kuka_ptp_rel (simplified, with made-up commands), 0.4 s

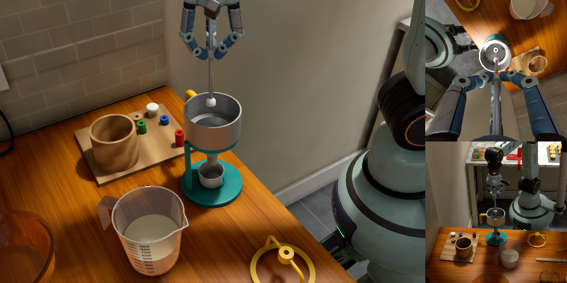R joints 4 -7 94 0 85 30, 362 -23 336, 0 0 -100, 83 -55 0, 12, tips 0 -13 145, 13 7 146, -12 6 145. Torso joints 270. Base. Camera 410 620 713, -6 -74 -67, -100 7 0

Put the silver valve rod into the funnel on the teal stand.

PTP_REL {A1 -0.10, A2 0.05, A3 6.32, A4 -0.01, A5 -6.40, A6 0.04}
GRIP(0.0)
SET_middle({middle_x -0.5, middle_y 0.6, middle_z 0.9})
